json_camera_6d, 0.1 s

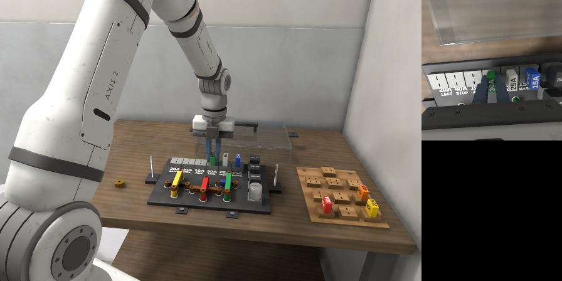R 7 48 866, -1 90 43, 99 6 -10, 13. Base. Camera 458, 1 -90 -43
{"arm": {"position": [0.007, 0.048, 0.866], "rotation": [0.114, -0.426, 0.898, 0.993, 0.059, -0.098], "gripper": 0.013}, "base": [0.000, 0.000, 0.000]}

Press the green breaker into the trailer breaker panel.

{"arm": {"position": [0.007, 0.048, 0.866], "rotation": [0.114, -0.427, 0.897, 0.993, 0.060, -0.097], "gripper": 0.000}, "base": [0.000, 0.000, 0.000]}
